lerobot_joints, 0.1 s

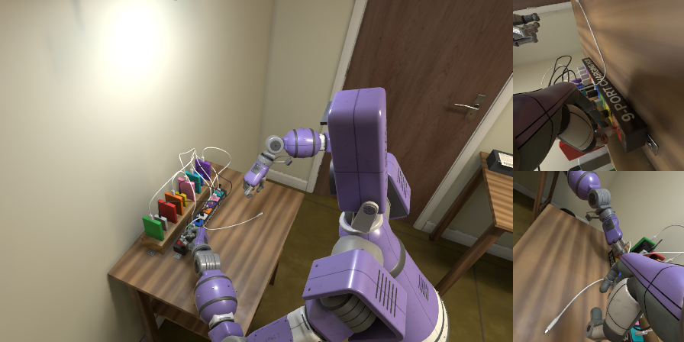R joints 78 73 -58 102 107 -59 -52, 464 -269 120, 1 3 -100, 35 94 3, 16, tips 17 25 107, 17 68 108, 7 44 74, -10 40 66. L joints 66 29 -59 90 31 -20 -60, 625 2 64, 91 -6 -41, 8 100 3, 2, tips 15 -38 124, 24 -56 125, 6 -55 125, -10 -43 56. Torso joints 401. Base. Camera 179 590 1049, 24 -71 -66, -92 -38 8
{"right_j1.pos": 78.1, "right_j2.pos": 72.7, "right_j3.pos": -57.9, "right_j4.pos": 102.4, "right_j5.pos": 107.4, "right_j6.pos": -58.6, "right_j7.pos": -52.3, "right_grip.pos": 16, "right_thumb_x.pos": 17.4, "right_thumb_y.pos": 25.2, "right_thumb_z.pos": 106.5, "right_index_x.pos": 17.0, "right_index_y.pos": 68.4, "right_index_z.pos": 108.0, "right_middle_x.pos": 6.6, "right_middle_y.pos": 43.7, "right_middle_z.pos": 73.6, "right_ring_x.pos": -9.9, "right_ring_y.pos": 40.0, "right_ring_z.pos": 66.2, "left_j1.pos": 66.0, "left_j2.pos": 28.5, "left_j3.pos": -59.0, "left_j4.pos": 90.1, "left_j5.pos": 30.6, "left_j6.pos": -20.4, "left_j7.pos": -60.3, "left_grip.pos": 3, "left_thumb_x.pos": 15.0, "left_thumb_y.pos": -38.0, "left_thumb_z.pos": 124.1, "left_index_x.pos": 24.0, "left_index_y.pos": -55.5, "left_index_z.pos": 125.3, "left_middle_x.pos": 5.8, "left_middle_y.pos": -55.3, "left_middle_z.pos": 125.1, "left_ring_x.pos": -9.9, "left_ring_y.pos": -42.7, "left_ring_z.pos": 55.6, "t1.pos": 401.0, "forward.pos": 0.0, "left.pos": 0.0, "turn_left.pos": 0.0}

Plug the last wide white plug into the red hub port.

{"right_j1.pos": 78.1, "right_j2.pos": 72.7, "right_j3.pos": -57.9, "right_j4.pos": 102.4, "right_j5.pos": 107.3, "right_j6.pos": -58.6, "right_j7.pos": -52.2, "right_grip.pos": 16, "right_thumb_x.pos": 17.3, "right_thumb_y.pos": 25.6, "right_thumb_z.pos": 106.5, "right_index_x.pos": 17.3, "right_index_y.pos": 68.4, "right_index_z.pos": 107.5, "right_middle_x.pos": 6.7, "right_middle_y.pos": 43.6, "right_middle_z.pos": 72.9, "right_ring_x.pos": -9.9, "right_ring_y.pos": 40.0, "right_ring_z.pos": 66.3, "left_j1.pos": 65.6, "left_j2.pos": 28.8, "left_j3.pos": -59.1, "left_j4.pos": 90.4, "left_j5.pos": 30.6, "left_j6.pos": -20.1, "left_j7.pos": -60.3, "left_grip.pos": 0, "left_thumb_x.pos": 18.0, "left_thumb_y.pos": -60.8, "left_thumb_z.pos": 114.6, "left_index_x.pos": 21.2, "left_index_y.pos": -44.7, "left_index_z.pos": 120.5, "left_middle_x.pos": 5.4, "left_middle_y.pos": -44.3, "left_middle_z.pos": 118.9, "left_ring_x.pos": -9.9, "left_ring_y.pos": -42.3, "left_ring_z.pos": 56.0, "t1.pos": 400.9, "forward.pos": 0.0, "left.pos": 0.0, "turn_left.pos": 0.0}
